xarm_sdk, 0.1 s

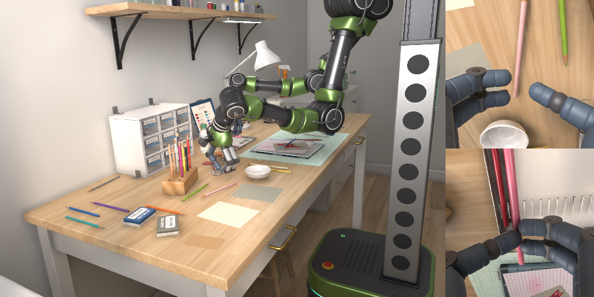R 575 137 793, -4 -1 -100, 1 -100 1, 0, tips 0 -8 129, 12 8 130, -12 8 131. L 382 560 800, 0 0 -100, 95 -31 0, 17, tips 0 18 129, 12 -16 130, -12 -16 130. Base. Camera -187 1455 1188, 51 -81 -28, -86 -51 -6
right.set_servo_cartesian([574.9, 137.2, 793.1, 179.4, 2.1, 0.7])
right.set_gripper_position(0)
right.move_thumb(0.0, -7.6, 129.0)
right.move_index(11.5, 7.7, 130.3)
right.move_middle(-11.5, 7.6, 130.8)
left.set_servo_cartesian([381.9, 560.4, 800.3, -179.8, 0.0, 71.8])
left.set_gripper_position(112)
left.move_thumb(0.0, 17.5, 129.3)
left.move_index(11.5, -16.3, 130.5)
left.move_middle(-11.5, -16.2, 130.3)
base.move(0.0, 0.0, 0.0)

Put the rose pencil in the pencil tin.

right.set_servo_cartesian([592.9, 132.5, 772.1, 179.8, 1.8, 0.7])
right.set_gripper_position(2)
right.move_thumb(0.0, 5.6, 119.8)
right.move_index(11.5, -4.2, 122.5)
right.move_middle(-11.5, -5.1, 122.6)
left.set_servo_cartesian([381.7, 560.6, 800.3, -179.7, 0.0, 71.8])
left.set_gripper_position(114)
left.move_thumb(0.0, 17.6, 128.7)
left.move_index(11.5, -15.8, 129.7)
left.move_middle(-11.5, -15.5, 129.6)
base.move(-0.2, 0.2, 0.0)
